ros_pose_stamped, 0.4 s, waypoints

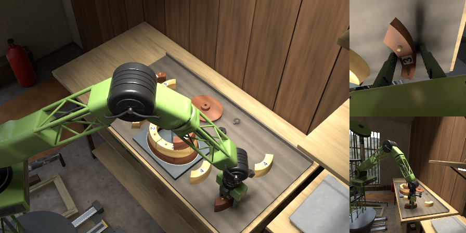R 909 -272 28, 0 0 -100, 44 -90 0, 58. Base. Camera 547 -904 1372, 16 62 -77, 96 -27 -2
pose: {position: {x: 0.9090, y: -0.2720, z: 0.0284}, orientation: {x: -0.974, y: -0.226, z: 0.002, w: 0.001}}
gripper: {position: 0.0582}
base: {forward: 0.0000, left: 0.0000, turn_left: 0.000}

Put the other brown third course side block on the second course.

pose: {position: {x: 0.9089, y: -0.2719, z: 0.0287}, orientation: {x: -0.974, y: -0.226, z: -0.002, w: -0.002}}
gripper: {position: 0.0202}
base: {forward: -0.0001, left: -0.0001, turn_left: 0.000}
